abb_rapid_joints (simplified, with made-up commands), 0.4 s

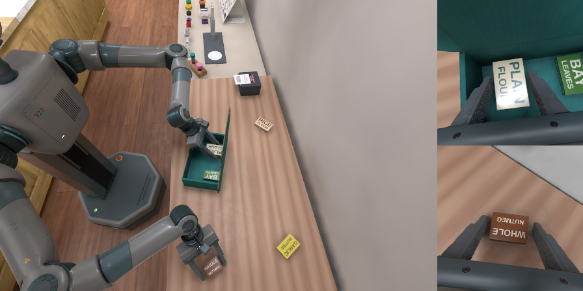R joints 80 43 -90 86 -133 84 96, 773 -410 18, 40 -43 -81, -73 -68 0, 81. L joints 81 24 -89 103 -131 84 81, 706 59 42, 53 0 -85, 0 -100 0, 64. Torso joints 641. Base. Camera 791 -406 878, -7 51 -86, 99 15 0
T_ROB_R: MoveAbsJ [80.2,42.7,-90.4,86.1,-133.2,84.4,95.5], v10, fine, tool0;
T_ROB_R: g_MoveTo 81.4;
T_ROB_L: MoveAbsJ [81.1,24.0,-89.2,103.4,-130.5,83.8,81.3], v10, fine, tool0;
T_ROB_L: g_MoveTo 64.0;
Set_torso [640.5];
Set_base [0.0,0.0,0.0];

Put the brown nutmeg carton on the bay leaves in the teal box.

T_ROB_R: MoveAbsJ [80.3,42.7,-90.4,86.0,-133.1,84.3,95.4], v10, fine, tool0;
T_ROB_R: g_MoveTo 57.4;
